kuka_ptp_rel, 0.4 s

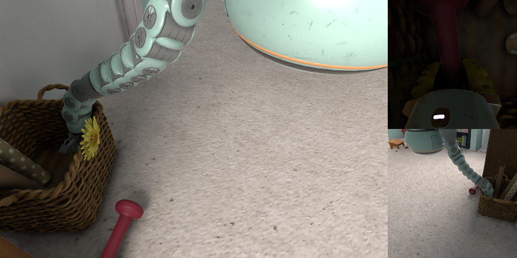R joints -55 9 20 5 62 -21 70, 553 164 55, -7 35 -94, 92 38 7, 31. Torso joints 14. Camera 58 469 684, 24 -66 -71, -94 -34 0

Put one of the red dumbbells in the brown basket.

PTP_REL {A1 1.07, A2 1.04, A3 -0.83, A4 -1.49, A5 -1.12, A6 0.73, A7 -3.91}
GRIP(3.1)
SET_torso({t1 0.9})
